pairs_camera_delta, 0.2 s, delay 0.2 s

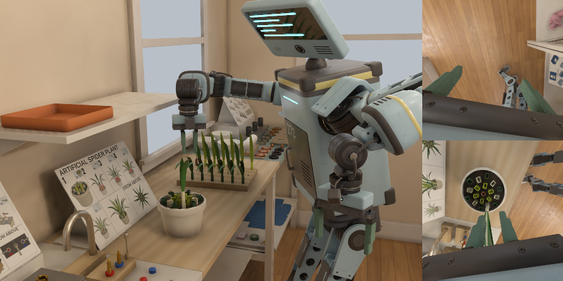R -74 31 1461, 1 98 19, 99 -4 15, 26. L 299 226 969, 2 97 22, -70 -14 69, 110. Base. Camera 686, -2 -97 -24

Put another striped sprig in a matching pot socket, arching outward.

R: position x=+41 y=-21 z=+112 rotation rx=+0.4 ry=-0.1 rz=-0.5 | L: position x=+0 y=+0 z=+0 rotation rx=-0.1 ry=+0.0 rz=+0.0 | base forward=+0 left=+0 turn_left=+0.0
